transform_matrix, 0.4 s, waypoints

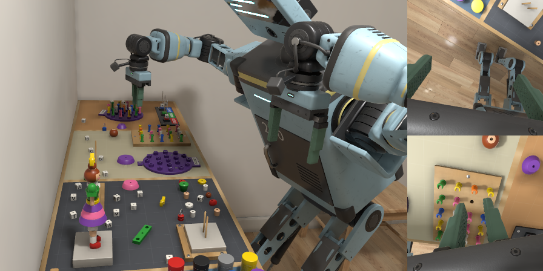R 333 -557 141, 0 -1 -100, 10 -100 1, 23. L 321 244 280, 0 0 -100, 0 -100 0, 110. Base. Camera 876 809 576, -49 -80 -35, -86 50 8
right matrix: 0.995 0.099 -0.003 0.333 0.099 -0.995 -0.008 -0.557 -0.004 0.008 -1.000 0.141; gripper: 0.023
left matrix: 1.000 0.001 0.000 0.321 0.001 -1.000 -0.001 0.244 0.000 0.001 -1.000 0.280; gripper: 0.110
base: 0.000 0.000 0.000

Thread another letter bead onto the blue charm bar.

right matrix: 0.965 0.263 -0.003 0.376 0.263 -0.965 -0.004 -0.413 -0.004 0.003 -1.000 0.135
